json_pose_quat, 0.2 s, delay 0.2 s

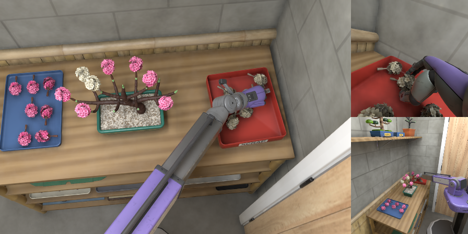R 485 -752 775, 28 -37 -89, -17 -93 33, 45, tips 16 15 122, 24 73 123, 6 75 124, -8 29 64, -17 31 56. Base. Camera 9 -212 2053, 36 -15 -92, -39 -92 0
{"arm": {"position": [0.485, -0.752, 0.775], "rotation": [0.181, 0.969, -0.061, 0.154], "gripper": 0.045, "thumb": [0.016, 0.015, 0.122], "index": [0.024, 0.073, 0.123], "middle": [0.006, 0.075, 0.124], "ring": [-0.008, 0.029, 0.064], "little": [-0.017, 0.031, 0.056]}, "base": [0.000, 0.000, 0.000]}

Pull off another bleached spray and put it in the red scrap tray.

{"arm": {"position": [0.484, -0.751, 0.779], "gripper": 0.066, "thumb": [0.015, 0.005, 0.122], "index": [0.024, 0.087, 0.123], "middle": [0.006, 0.088, 0.123], "ring": [-0.008, 0.030, 0.071], "little": [-0.017, 0.031, 0.065]}}
